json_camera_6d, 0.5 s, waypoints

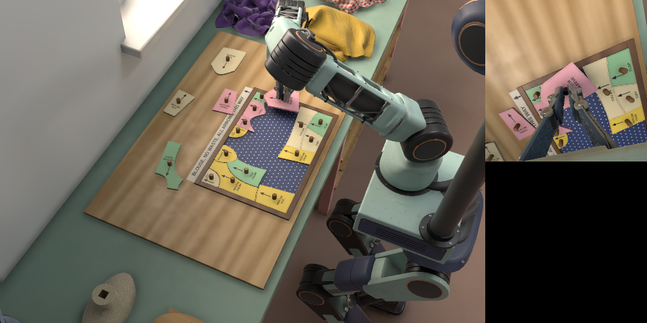R 117 -194 1591, 0 60 80, 84 43 -33, 11. Base. Camera 1220, 0 -60 -80
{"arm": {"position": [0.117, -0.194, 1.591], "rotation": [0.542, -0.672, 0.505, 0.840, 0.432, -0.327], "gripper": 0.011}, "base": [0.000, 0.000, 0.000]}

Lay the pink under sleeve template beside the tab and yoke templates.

{"arm": {"position": [0.115, -0.170, 1.598], "rotation": [0.728, -0.547, 0.413, 0.686, 0.578, -0.441], "gripper": 0.000}, "base": [0.000, 0.000, 0.000]}
